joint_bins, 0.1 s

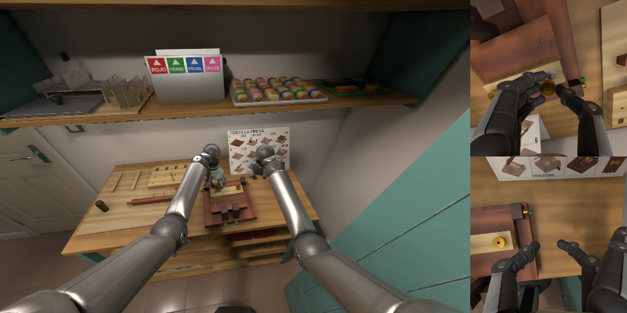R joints 34 -2 -13 75 -9 -91 103, 700 -133 173, 30 -4 -95, 14 -99 8, 27, tips 0 -23 145, 23 101 130, 0 22 147, -23 101 131. L joints 42 -8 -3 55 -28 -99 -68, 669 103 137, -1 0 -100, 23 97 0, 22, tips 0 19 145, 23 -12 146, 0 -20 148, -23 -12 145. Torso joints 936. Base. Head 0 41. Camera 141 0 811, 75 0 -66, 0 -100 0

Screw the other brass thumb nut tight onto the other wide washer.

128 128 128 128 128 128 128 55 128 128 128 128 128 128 128 128 128 128 128 128 127 128 128 129 128 128 128 14 128 129 129 128 128 128 128 127 129 128 128 128 128 128 128 128 128 128
